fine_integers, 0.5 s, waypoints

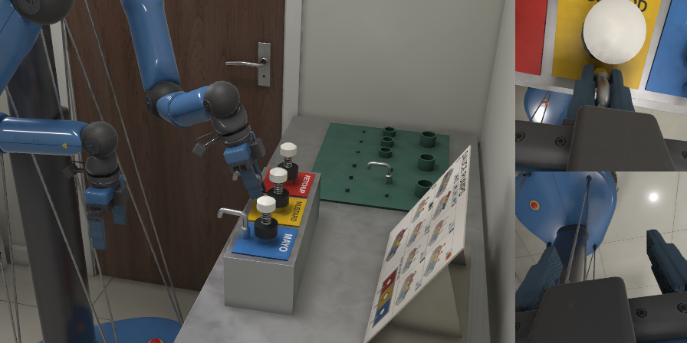R 162 -215 92, 0 0 -100, 0 -100 0, 94. L 468 -95 173, 35 1 -94, 3 -100 0, 17. Base. Camera 786 -1383 925, -21 86 -47, 97 24 1
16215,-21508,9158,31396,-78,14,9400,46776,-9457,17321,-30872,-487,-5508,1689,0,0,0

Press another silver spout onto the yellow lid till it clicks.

16215,-21488,9165,31391,-79,11,9400,46851,-9271,16225,-30870,-485,-5505,0,7,-10,0
